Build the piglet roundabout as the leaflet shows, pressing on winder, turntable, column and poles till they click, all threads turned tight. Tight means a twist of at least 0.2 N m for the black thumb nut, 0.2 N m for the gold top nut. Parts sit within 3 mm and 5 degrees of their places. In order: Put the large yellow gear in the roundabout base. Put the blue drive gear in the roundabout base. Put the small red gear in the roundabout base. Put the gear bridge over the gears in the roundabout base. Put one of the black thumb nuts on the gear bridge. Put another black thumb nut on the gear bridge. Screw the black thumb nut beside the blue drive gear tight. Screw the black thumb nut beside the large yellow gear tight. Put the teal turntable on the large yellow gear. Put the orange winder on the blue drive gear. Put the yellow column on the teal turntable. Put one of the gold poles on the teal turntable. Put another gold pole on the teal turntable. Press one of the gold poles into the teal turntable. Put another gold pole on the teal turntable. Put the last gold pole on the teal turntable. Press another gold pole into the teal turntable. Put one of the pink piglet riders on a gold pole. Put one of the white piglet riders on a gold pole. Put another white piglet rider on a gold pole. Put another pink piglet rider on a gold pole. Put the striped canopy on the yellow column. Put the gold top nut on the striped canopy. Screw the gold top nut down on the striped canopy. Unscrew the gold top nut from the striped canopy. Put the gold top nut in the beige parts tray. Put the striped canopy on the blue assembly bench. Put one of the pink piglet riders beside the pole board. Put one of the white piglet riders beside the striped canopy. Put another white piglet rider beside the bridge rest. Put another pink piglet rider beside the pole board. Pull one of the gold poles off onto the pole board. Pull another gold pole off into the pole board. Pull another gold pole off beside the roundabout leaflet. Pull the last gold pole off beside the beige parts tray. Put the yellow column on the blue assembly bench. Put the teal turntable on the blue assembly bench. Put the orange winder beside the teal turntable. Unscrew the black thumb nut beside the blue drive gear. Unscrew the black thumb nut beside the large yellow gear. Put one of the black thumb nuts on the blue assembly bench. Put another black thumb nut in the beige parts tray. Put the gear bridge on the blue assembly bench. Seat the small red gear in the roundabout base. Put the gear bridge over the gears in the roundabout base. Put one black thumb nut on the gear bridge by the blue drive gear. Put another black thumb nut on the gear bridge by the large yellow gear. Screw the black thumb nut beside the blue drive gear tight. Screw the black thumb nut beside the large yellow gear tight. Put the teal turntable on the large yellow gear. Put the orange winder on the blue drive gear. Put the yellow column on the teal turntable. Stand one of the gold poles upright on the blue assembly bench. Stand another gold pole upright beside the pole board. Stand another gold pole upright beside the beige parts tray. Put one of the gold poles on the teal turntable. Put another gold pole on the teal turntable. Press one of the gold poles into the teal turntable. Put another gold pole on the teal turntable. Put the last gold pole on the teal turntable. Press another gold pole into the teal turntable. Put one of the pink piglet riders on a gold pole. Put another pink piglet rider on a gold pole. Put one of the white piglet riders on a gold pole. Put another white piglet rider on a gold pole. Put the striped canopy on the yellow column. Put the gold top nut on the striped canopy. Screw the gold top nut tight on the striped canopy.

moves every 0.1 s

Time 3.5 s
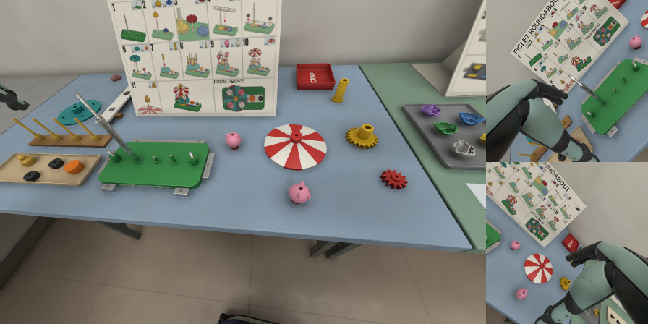C552 R510499269500600500517500599081t513490603i520589604m505590605e575482246 L420527287500600500483500402080t513510603i520411604m505410605e366524228 E511526

R501499499 L501498499
hold
Li501500500
Lm501500500
R501498498 Li502500500m502500500
hold
hold
hold
hold
hold
hold
Ri501500500
Rm501500500
Ri502500500m502500500
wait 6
R500500499500500501500
R500501500499500502500e502503503
R500502501497500504500e504503502
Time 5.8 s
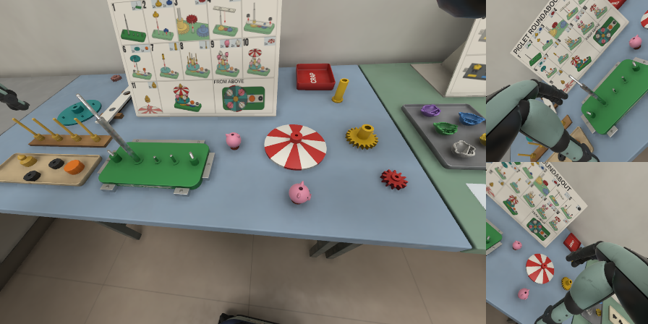C552 R510500270498600499517502599081t513490603i520589604m505590605e576482246 L420527287500600500483500402080t513510603i520411604m505410605e366524228 E511526

R499503501496500506500e506504502
R498504501495500507500e507505502
R496505501493500509500e508506503
R494506500491501512500e509507503
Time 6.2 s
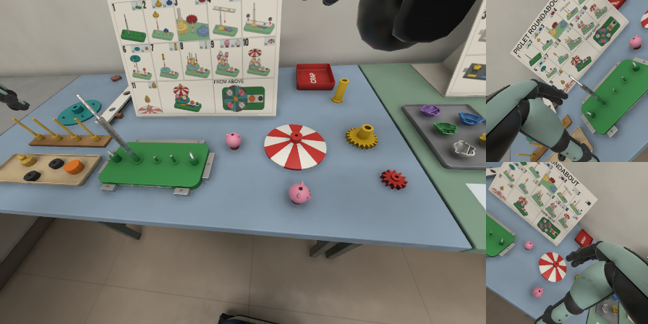C552 R507503270486598489516513598081t513490603i520589604m505590605e579484247 L420527287500600500483500402080t513510603i520411604m505410605e366524228 E511526

R492506499490502515500e511508503
R489506497487502519500e513510503
R486503495484504522500e514510503
R484499493481507526500e514510502
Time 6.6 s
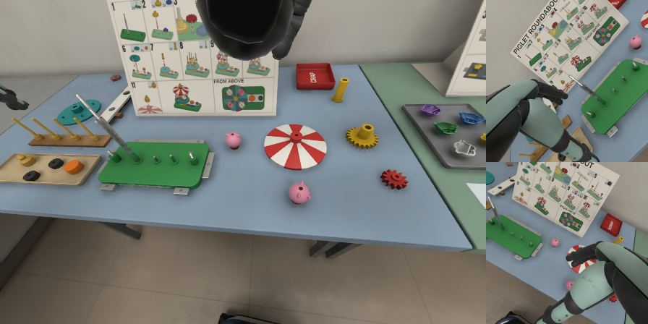C552 R500505268457585471514539591081t513490603i520589604m505590605e583487247 L420527287500600500483500402080t513510603i520411604m505410605e366524228 E511526

R481493492477509529500e516511501
R481487493472512532500e516513502
R482478496467515535500e517513501
R484468500462518537500e518514500
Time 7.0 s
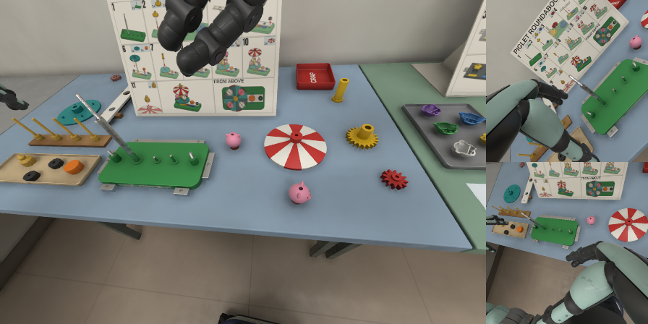C552 R490496266418535456500578562081t513490603i520589604m505590605e590491247 L420527287500600500483500402080t513510603i520411604m505410605e366524228 E511526

R489460508457522538500e518514499
R497454520452524539500e519515498
R507452532447525540500e519516498
R517456542441525539500e518517498
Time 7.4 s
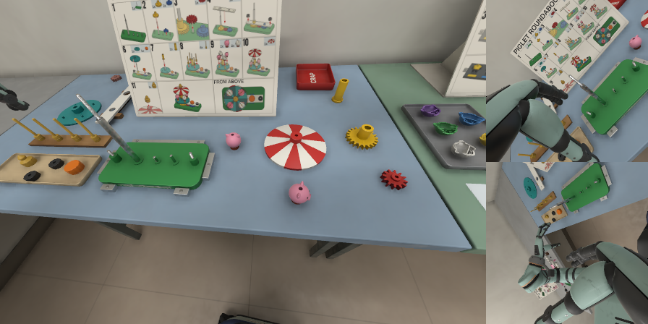C552 R489474278409459494459591500081t513490603i520589604m505590605e598496246 L420527287500600500483500402080t513510603i520411604m505410605e366524228 E511526

R523467548437523537500e515515498
R526484551434520535500e513514499
R529500552432518534500e512512498
R533515552433518532500e511513499
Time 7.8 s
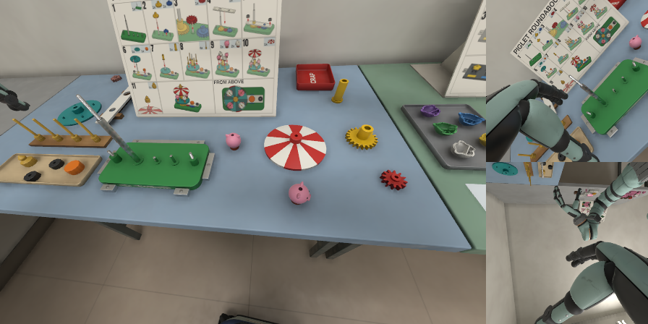C552 R502470304446454570416528453081t513490603i520589604m505590605e603501244 L420527287500600500483500402080t513510603i520411604m505410605e365524228 E511526

R535525547436519531500
R537529537441521529500
R537531525446521525500e509506493
R536533514451521521500e508506494
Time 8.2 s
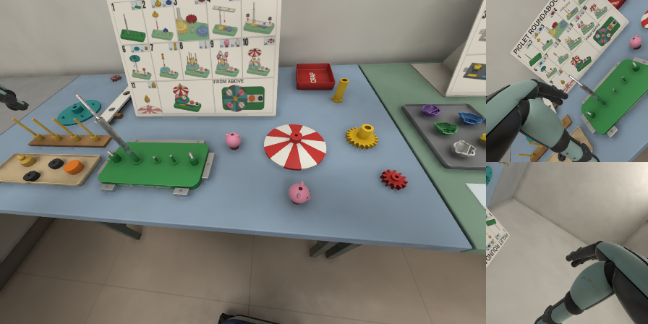C553 R520485320481516597409459489081t513490603i520589604m505590605e608505242 L420527287500600500483500402080t513510603i520411604m505410605e365524228 E511526

R536537505453522519500e508503492
R539535496455523517500e508501490
R540531488457524516500e508501489
R539526483461524515500e506500490
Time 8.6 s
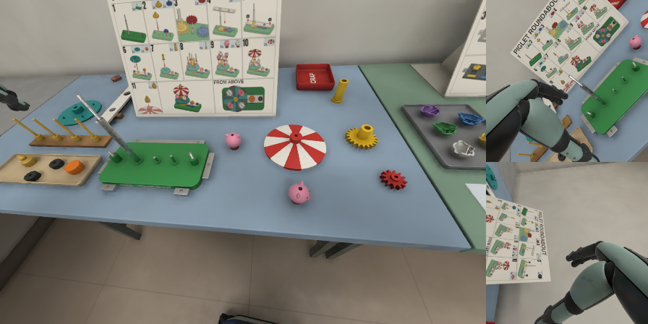C552 R537503317499572570430450551081t513490603i520589604m505590605e612506237 L420527287500600500483500402080t513510603i520411604m505410605e365524228 E511526

R537520478466523512500e506500490
R533516474469521510500e505500491
R528513472473518508500e504500492
R524510473476516506500e503500494
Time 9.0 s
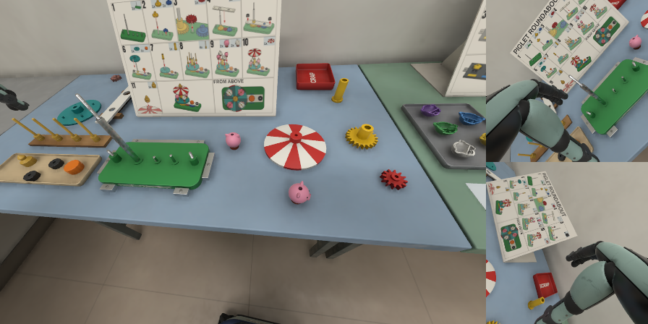C552 R551512305501595532457472586081t513490603i520589604m505590605e615506232 L420527287500600500483500402080t513510603i520411604m505410605e365524228 E511526

R521507474479514504500e503499493
R518505476483512503500e502500495
R516503478486509502500e502501496
R513501482489507501500e501500497
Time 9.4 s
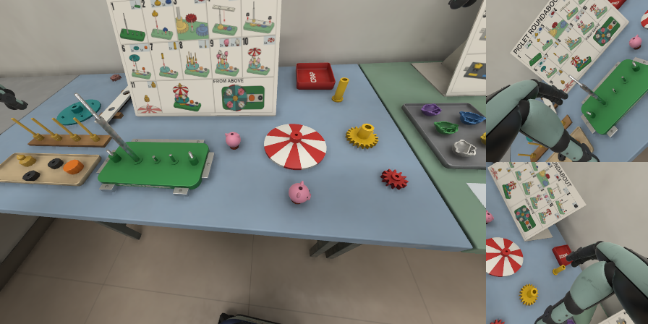C553 R558515295500600508473492596081t513490603i520589604m505590605e617506228 L420526287500600500483500402080t513510603i520411604m505410605e365524228 E511526

R509500486492506500500e500499499
R506499489494504500500e500500501
R504499493496502500500
hold
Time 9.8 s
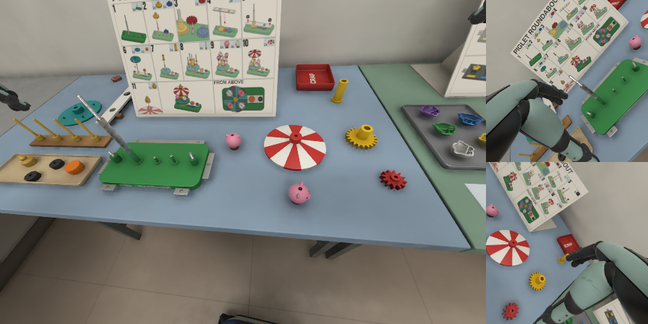C552 R561516291499600500478500598081t513490603i520589604m505590605e617507227 L420527287500600500483500402080t513510603i520411604m505410605e365524228 E511526

hold
R500498499
hold
L500498498
hold
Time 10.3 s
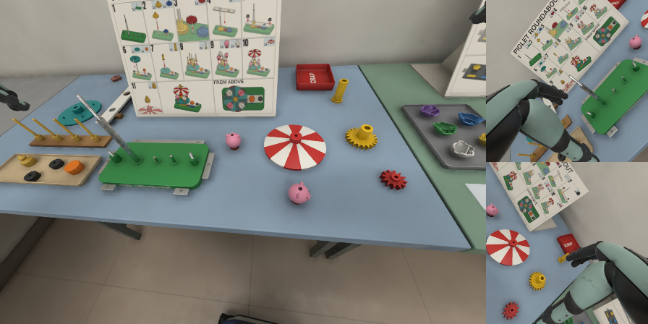C552 R561515291500600500478500598081t513490603i520589604m505590605e617507227 L420527287500600500483500402080t513510603i520411604m505410605e365524228 E511526

R500498498
R500497498
hold
hold
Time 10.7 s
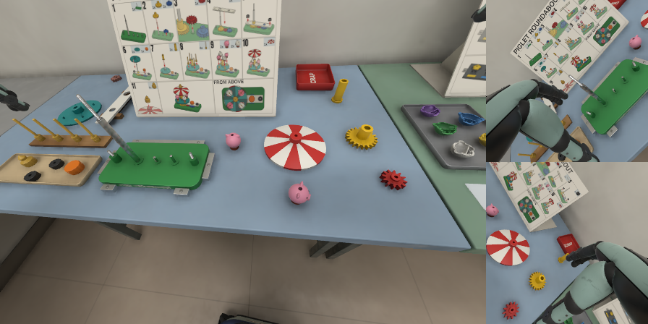C552 R561515291500600500478500598081t513490603i520589604m505590605e617506227 L420527287500600500483500402080t513510603i520411604m505410605e365524228 E511526

R503512508500500503500t500501500i500496501m500498500
R506526518499500507500t500507501i500490501m500493500
R508534524498500510500t500512501i500486501m500488500
R508536526498500511500t500515501i500488500m500488500
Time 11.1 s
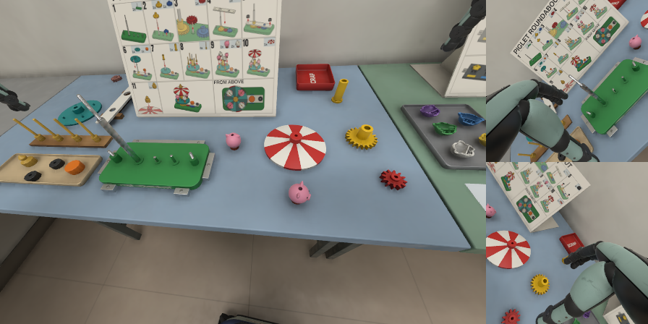C552 R562525298491600498478500598073t513496604i520579606m505583605e619512228 L420527287500600500483500402080t513510603i520411604m505410605e365524228 E511526

R508537527498500511500t500513500i500489500m500488500
R508537527498500511500t500512500i500489500m500488500
R508537526498500511500t500507500i500494500m500488500
R508537527498500511500t500506500i500495500m500495500
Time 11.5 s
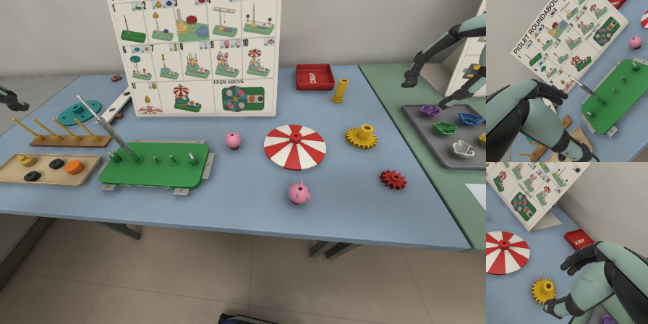C552 R565542310474596494478501598044t513510605i520566606m505568605e621520230 L420527287500600500483500402080t513510603i520411604m505410605e365524228 E511526

R507538527498500511500t500504500i500497500m500495500
R506537525499501510500t500504500
R503531518499501507500t500504499i500497499m500497499e498515511
R499523509500500504500t501517497i499490499m500491498
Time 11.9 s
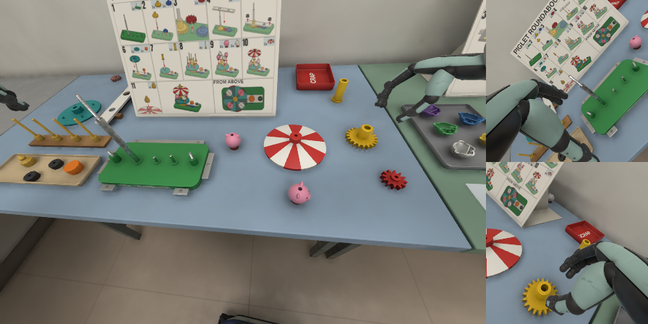C552 R567558320461592490478501598036t513515604i520563605m505563605e621528235 L420527287500600500483500402080t513510603i520411604m505410605e365524228 E511526

R498512503501500502500t500501500i501500500m500499500
R499503500t500497501i500502501m500502501
hold
Ri500502500
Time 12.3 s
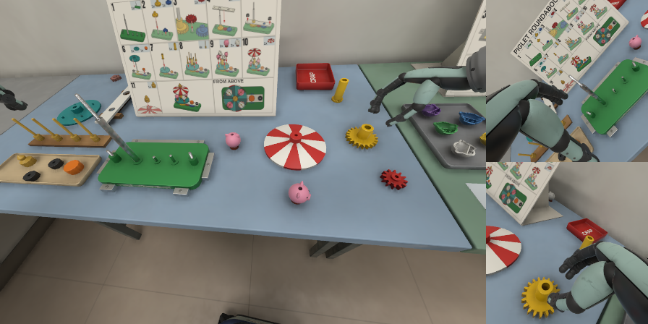C552 R567561322459591491478500598033t513517605i520562606m505563605e621529236 L420527287500600500483500402080t513510603i520411604m505410605e365524228 E511526

R500500499
R497505499
R493510499499501501500
R492514498
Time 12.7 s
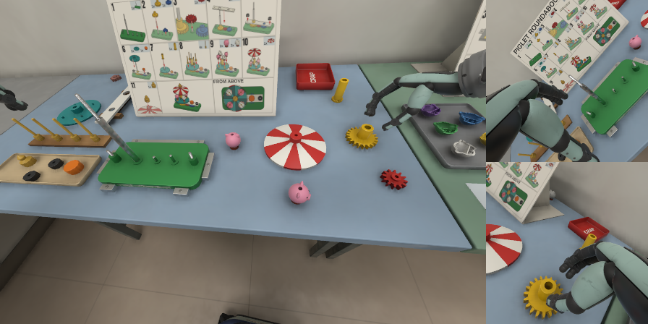C552 R565564322459591491479500598035t513516605i520563605m505563605e621530236 L420527287500600500483500402080t513510603i520411604m505410605e365524228 E511526

R492515497500500500500
R494512497
R496507498
R498503498
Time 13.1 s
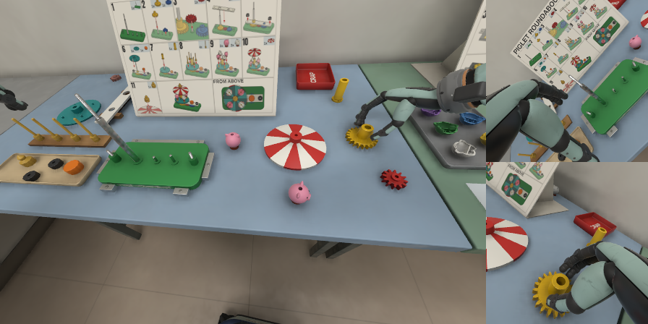C552 R562570321459591491479500598035t513516605i520563605m505563605e621532237 L420527287500600500483500402080t513510603i520411604m505410605e365524228 E511526

hold
hold
hold
Rt500506500i500495500m500495500
hold
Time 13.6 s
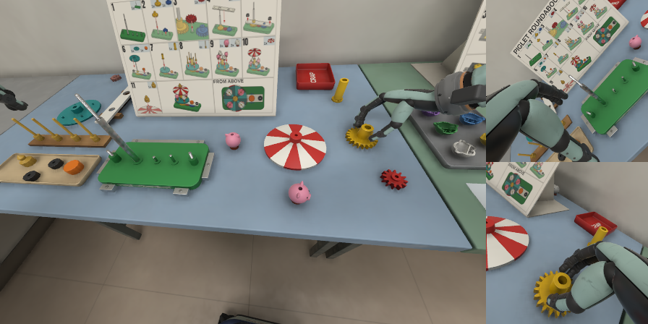C552 R562570321459591491479500598031t513518605i520561605m505561606e621532237 L420527287500600500483500402080t513510603i520411604m505410605e365524228 E511526

Rt500506500i500495500m500494500
Rt500505500i500495500m500494500
Rt500505500i500495500m500494500
Rt500505500i500495500m500494500
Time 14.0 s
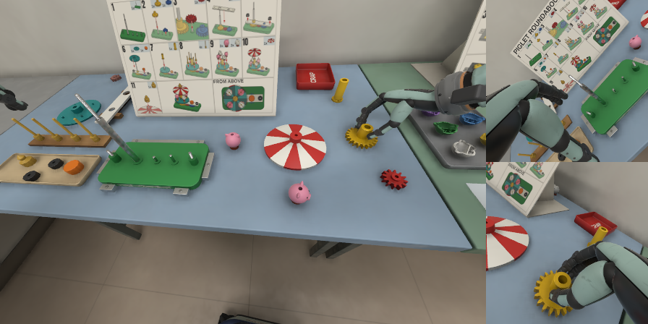C552 R562570321459591491479500598019t513523605i520555606m505555606e621532237 L420527287500600500483500402080t513510603i520411604m505410605e365524228 E511526

Rt500500499i500494500m500499500
Rt500505498i500498499m500498498
Rt500511497i499497499m500496498
Rt501517495i499496498m500493497
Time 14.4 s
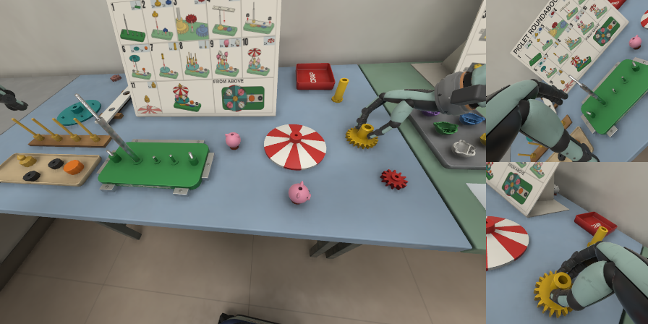C552 R562570321459591491479500598018t513524604i520554605m505554605e621532237 L420527287500600500483500402080t513510603i520411604m505410605e365524228 E511526

R498492498t501513497m500494498
R496480497500499500500i499495498
R485474493500496500500t501509498i499496499
R469474485500492500500
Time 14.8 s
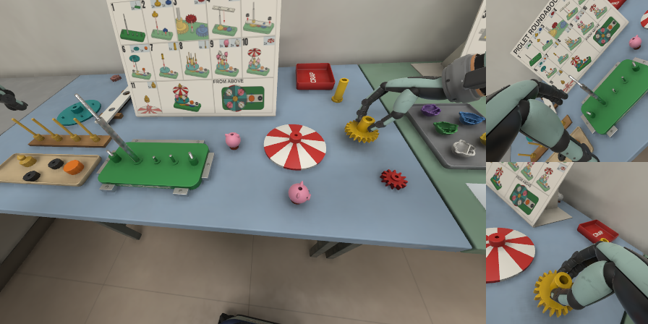C552 R557562319459591489474500597017t513525604i520554605m506555605e620530237 L420527287500600500483500402080t513510603i520411604m505410605e365524228 E511526

R460476480500490500500t501510497
R457477479500490500500t501512497i499495499
R459478480500490501500t501513496i499494498m499493497e488490515
R463480482500491501500
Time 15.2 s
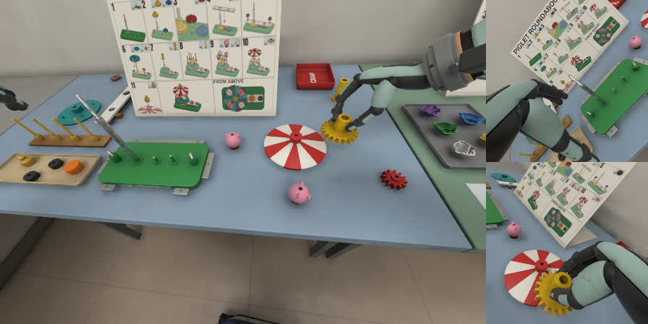C552 R539553310461591483460500592017t513525604i520554605m505554605e617526242 L420527287500600500483500402080t513510603i520411604m505410605e365524228 E511526

R474485487500493500500
R488493493
Rt501511497i499495499m500494498
Rt501509498i500496499m500495498
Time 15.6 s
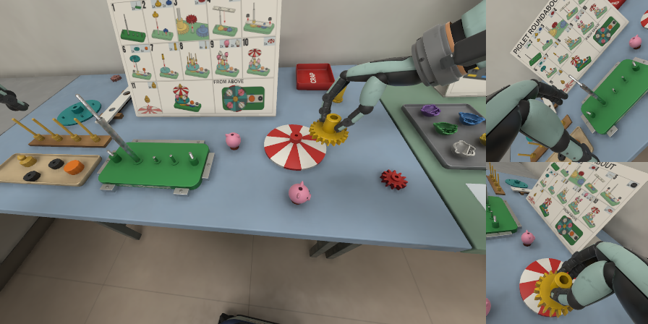C552 R534551308462591481456500590017t513525604i520554605m505554605e614524245 L420527287500600500483500402080t513510603i520411604m505410605e365524228 E511526

hold
R501495499 L500495498
R500487498501500500500e498497500 L500488496501500500500e500491501
R500478497e496491498 L500480496e499481497
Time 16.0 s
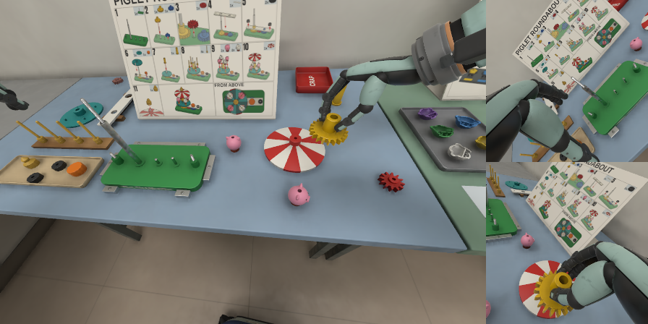C552 R534551309462591482456500590017t513524605i520554605m505554605e614527246 L420527288500600501482501402080t513510603i520411604m505410605e366527230 E511526

R500471496501500500500e494484497 L500472495501500500500e500472495
R500470496e493484499 L500470496501500500500e501472499
R501475499e493484498 L501475499e501473498
R501482501e494484497 L501480500e500473495
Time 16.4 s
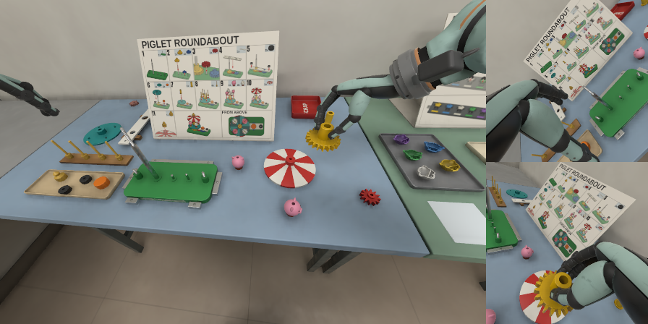C547 R536554317462591482457499590017t513524605i520554605m505554605e614534252 L422531296500600501482501402080t513510603i520411604m505410605e367530237 E511526

R500482500e494484497 L501481500e500473495
R500480499e493484497 L501479499e500472495
R501481499e493485497 L500479499500500500500e500471495
R501484501e493486497 L500482501e500471495
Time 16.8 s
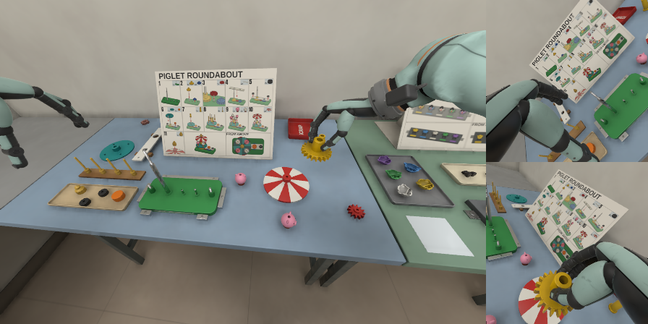C543 R538561325462591482457499590017t513524605i520554605m505554605e613541258 L424537305500600501481501402080t513510603i520411604m505410605e368533243 E511526

R501490501e493490498 L501488502499500500500e500475495
R501497501499500500500e495499501 L501496502e501487499
R501501501 Le501498502
L501499500
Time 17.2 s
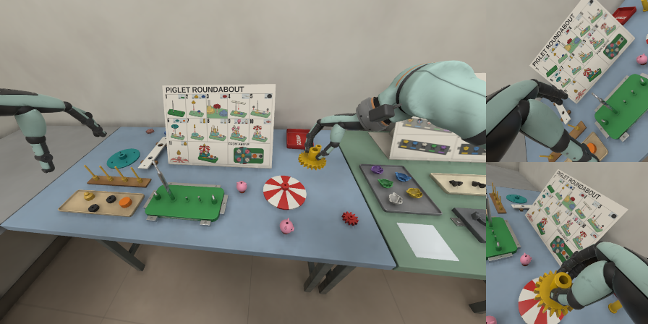C542 R539566329462591481457501590017t513524605i520554605m505554605e611545261 L424542310500600500481500402080t513510603i520411604m505410605e369532246 E511526

hold
hold
hold
B500504497
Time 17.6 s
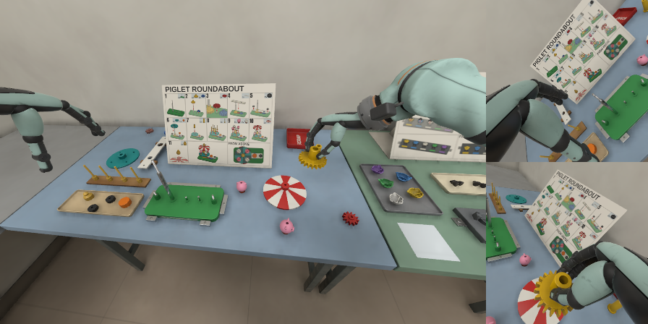C542 R539565329462591482457500590017t513524605i520554605m505554605e611545261 L424541309500600500481500402080t513510603i520411604m505410605e369532245 E511526

B499512492
B498520486
B498529480
B497537475
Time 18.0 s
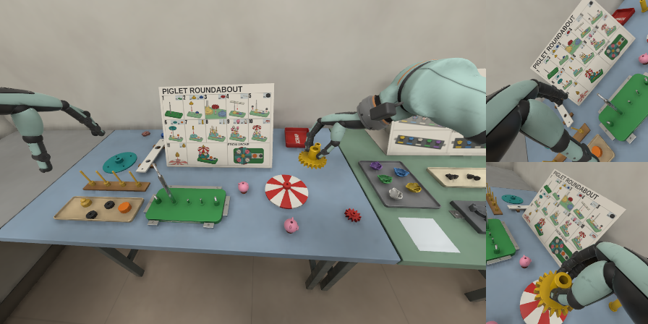C542 R539565329462591482457500590017t513524605i520554605m505554605e612545262 L424541309500600500481500402080t513510603i520411604m505410605e369532244 E511526

B497545470
B497551466
B497557462
B497562458
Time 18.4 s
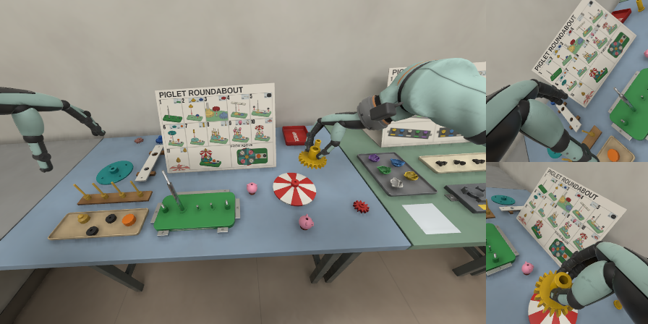C542 R539565329462591482457500590017t513524605i520554605m505554605e613545263 L424541310500600500481500402080t513510603i520411604m505410605e371532243 E511526

B496565456
B496567454
B497568454
B497568454
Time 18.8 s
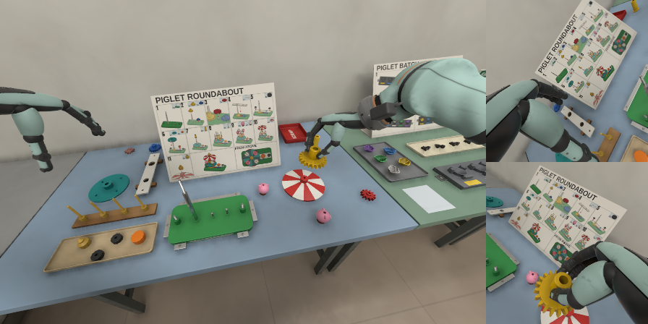C542 R539565329462591482457500590017t513524605i520554605m505554605e614545263 L424541310500600500481500402080t513510603i520411604m505410605e372532243 E511526

B496567454
B496565456
B497561459
B497556462
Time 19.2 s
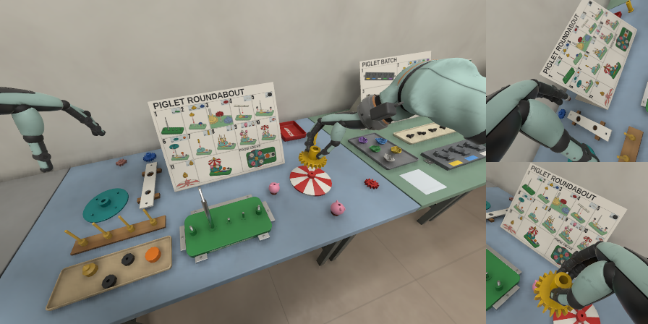C542 R539565329462591482457500590017t513524605i520554605m505554605e614545262 L425541310501600500481500402080t513510603i520411604m505410605e372532244 E511526

B497550466
B497544471
B498537475
B498528480
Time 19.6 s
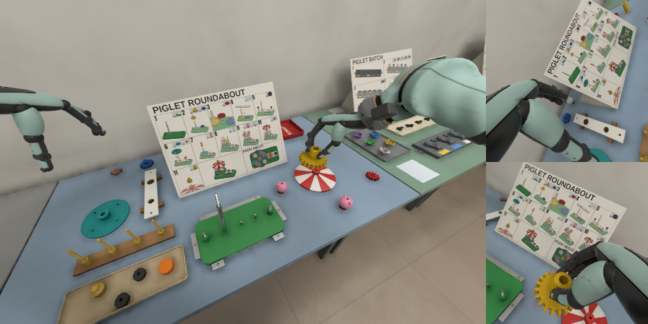C542 R540565329462591482457500590017t513524605i520554605m505554605e614545261 L425541310501600500481500402080t513510603i520411604m505410605e371532244 E511526

B498519487
B499511493
hold
hold
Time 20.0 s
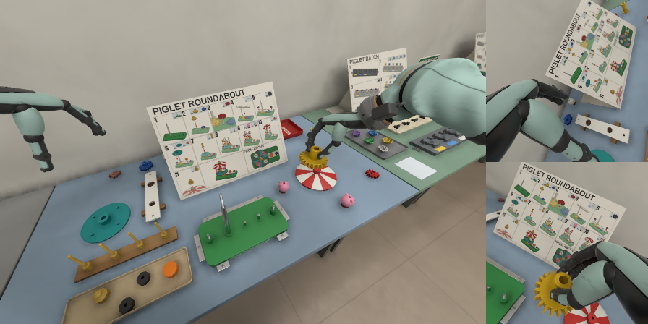C542 R540565329462591482457500590017t513524605i520554605m505554605e612545260 L425541309500600500481500402080t513510603i520411604m505410605e369532246 E511526

hold
hold
hold
R482496491500496500500
